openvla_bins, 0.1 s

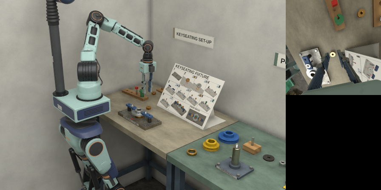R 27 -35 2309, -2 93 36, 78 -21 58, 34. Base. Camera 988, -1 -92 -39

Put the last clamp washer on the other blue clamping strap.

139 122 144 129 129 127 63 128 128 128
